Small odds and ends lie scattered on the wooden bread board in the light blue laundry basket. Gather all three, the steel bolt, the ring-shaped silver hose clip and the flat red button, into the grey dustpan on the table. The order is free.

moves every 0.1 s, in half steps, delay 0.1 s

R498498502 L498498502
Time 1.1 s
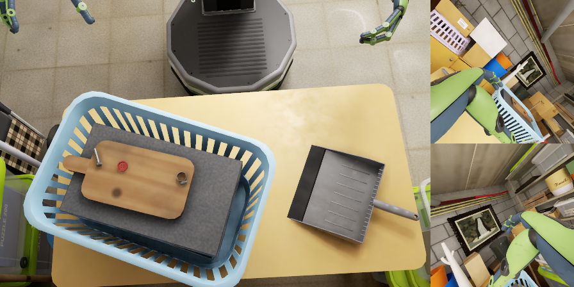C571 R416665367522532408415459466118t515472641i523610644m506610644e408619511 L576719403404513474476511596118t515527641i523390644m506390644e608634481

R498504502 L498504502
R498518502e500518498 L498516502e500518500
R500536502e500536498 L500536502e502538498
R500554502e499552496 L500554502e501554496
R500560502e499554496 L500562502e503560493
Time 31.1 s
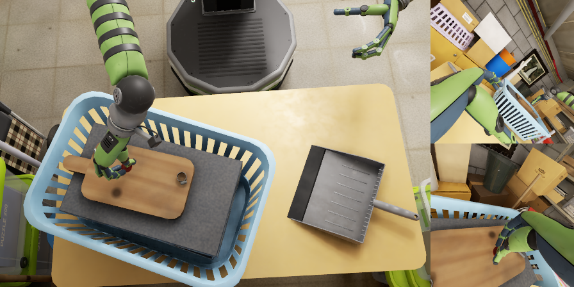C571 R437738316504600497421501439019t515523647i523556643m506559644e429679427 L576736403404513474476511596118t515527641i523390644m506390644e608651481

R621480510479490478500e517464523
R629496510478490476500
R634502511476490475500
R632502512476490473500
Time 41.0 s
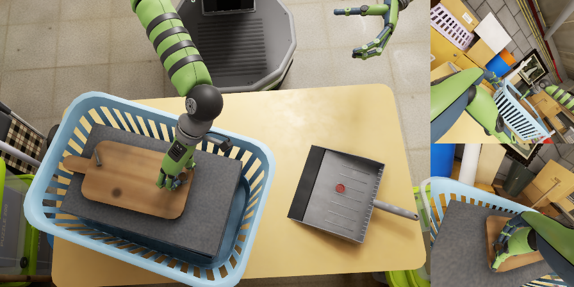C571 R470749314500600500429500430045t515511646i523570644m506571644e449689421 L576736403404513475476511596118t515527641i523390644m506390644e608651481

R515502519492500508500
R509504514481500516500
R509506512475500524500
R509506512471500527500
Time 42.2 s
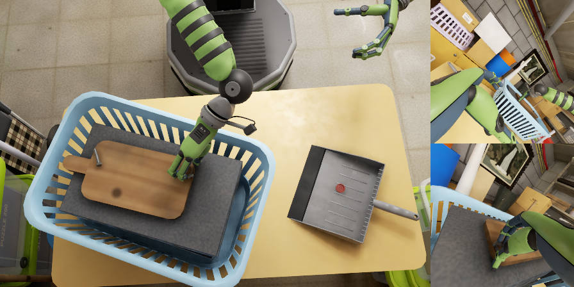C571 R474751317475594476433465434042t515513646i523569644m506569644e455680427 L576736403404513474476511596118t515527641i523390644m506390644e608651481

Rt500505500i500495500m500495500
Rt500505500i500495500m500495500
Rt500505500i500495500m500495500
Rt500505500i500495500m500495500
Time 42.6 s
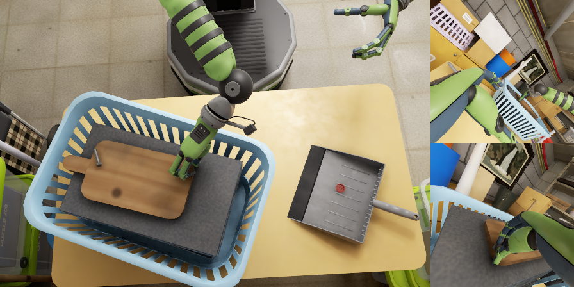C571 R474751317476594476433466434028t515520647i523562644m506562644e455680427 L576736403404513474476511596118t515527641i523390644m506390644e608651481

Rt499500500i500495500m500495500
Rt500502500i500499499m500500499
Rt500507500i499497498m500499499
Rt501513501i499495498m500498499
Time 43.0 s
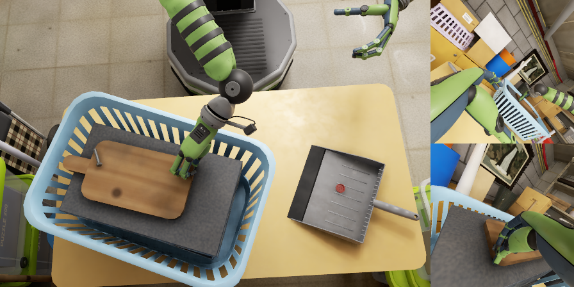C571 R474751317476594476433466434025t515520647i523560644m506560644e455680427 L576736403404513474476511596118t515527641i523390644m506390644e608651481

Rt501513501i499493498m500497499
Rt501512500i499492497m500496498
Rm500495498
hold
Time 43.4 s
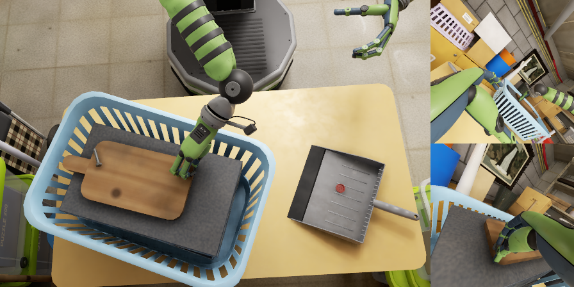C571 R474751317476594476433466434022t515523647i523560644m506560644e455680427 L577736403404513474476511596118t515527641i523390644m506390644e608651481

Ri499492498
hold
hold
R498486502
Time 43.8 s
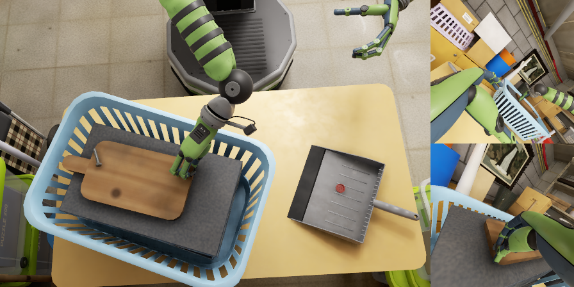C571 R474751317476594476433466434022t515523647i523560644m506560644e455680427 L576736403404513474476511596118t515527641i523390644m506390644e608651481

R498470502
R501448504497498495500
R507432505495496489500
R533426509492494481500
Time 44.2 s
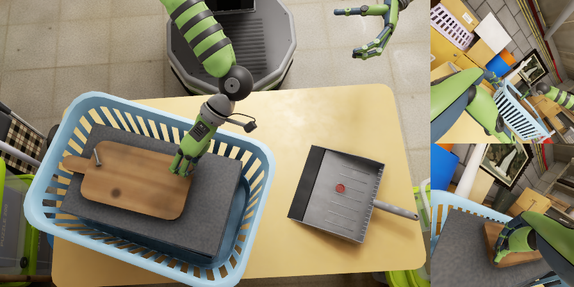C571 R474746317477594475433466434022t515523647i523560644m506560644e455678428 L577736403404513474476511596118t515527641i523390644m506390644e608651481

R560430513488492474500
R592452517484490467500
R611474519484488463500
R619494521483488459500
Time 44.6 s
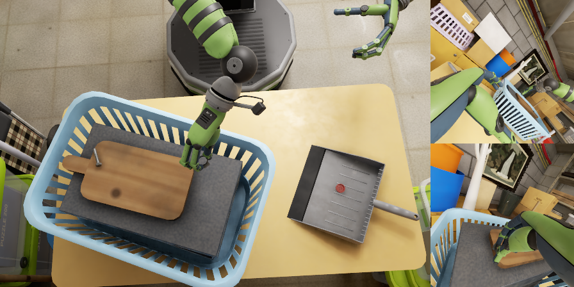C571 R486736318492594467432471433022t515523647i523560644m506560644e453672432 L576736403404513474476511596118t515527641i523390644m506390644e608651481

R622500522483488459500
R619504521480488457500
R619506521480486457500
R617514519480486457500
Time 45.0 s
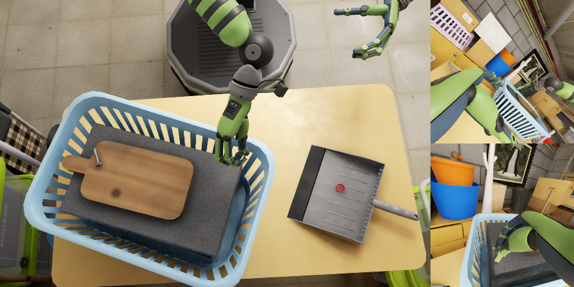C571 R508736320517589457431480431022t515523647i523560644m506560644e454670434 L576736403404513474476511596118t515527641i523390644m506390644e608651481

R619522521482486457500
R617534521482488457500
R615546522483488459500
R611560522481488459500
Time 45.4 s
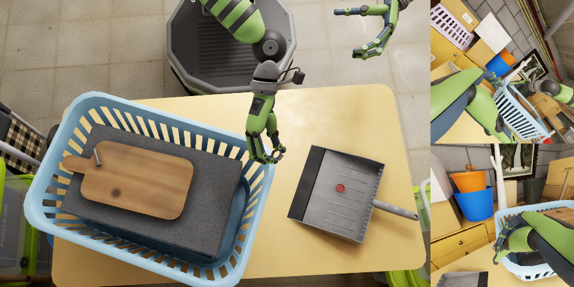C571 R529739322541577450432489427022t515523647i523560644m506560644e458671434 L577736403404513474476511596118t515527641i523390644m506390644e608651481

R608572523484488463500
R601584521485490469500
R595594520490492475500
R588600519
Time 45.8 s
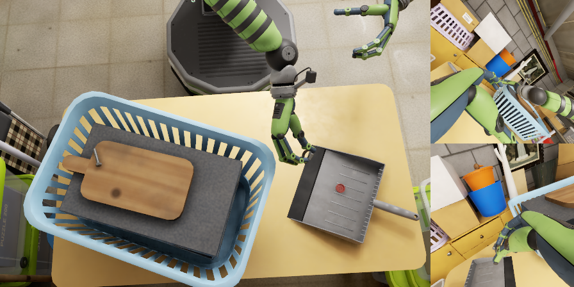C571 R549751325558562447435495424022t515523647i523560644m506560644e465677431 L577736403404513474476511596118t515527641i523390644m506390644e608651481

R584604518496498493500
R580606517
R576610518
R571612515
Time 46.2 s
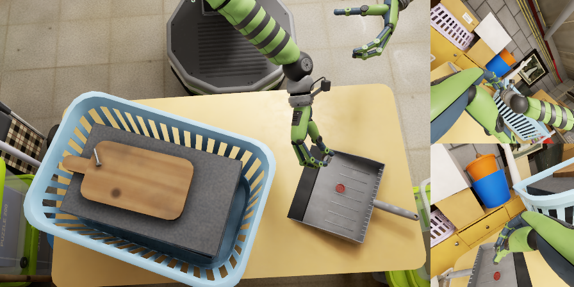C571 R564769327561558446436496423022t515523647i523560644m506560644e477691427 L577736403404513474476511596118t515527641i523390644m506390644e608651481

R561614509
R548612504
R534604499t502511500m500496499
R521590495
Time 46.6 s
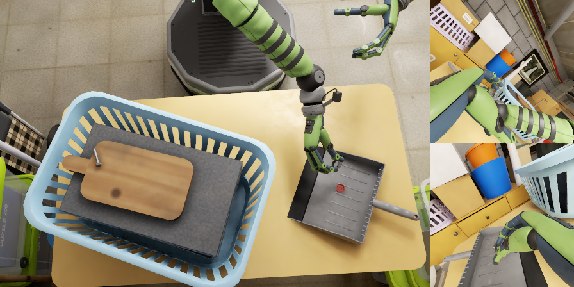C571 R574788328561558446436496423022t515523647i523560644m506560644e488709427 L577736403404513474476511596118t515527641i523390644m506390644e608651481

R513576493
R507558494
R503542497
R502524500
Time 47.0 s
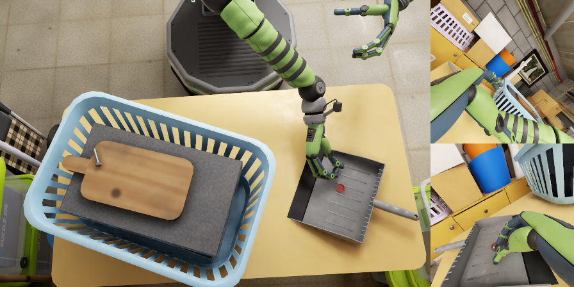C571 R577801327561558446436496423022t516524647i523560644m506560644e493722427 L576736403404513474476511596118t515527641i523390644m506390644e608651481

hold
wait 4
R498496500
hold
hold
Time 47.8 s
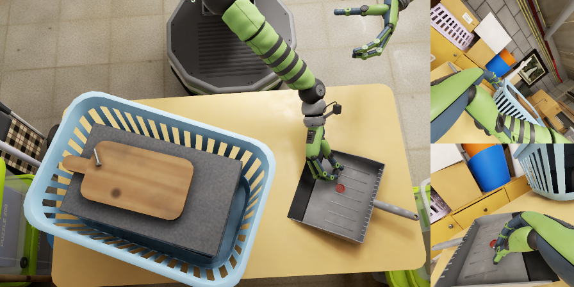C571 R577803327561558446436496423022t516524647i523560644m506560644e494726428 L577736403404513474476511596118t515527641i523390644m506390644e608651481

R496496501
hold
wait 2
Rt501508500i499494497m500497498
Rt500503500i500498499m500499499
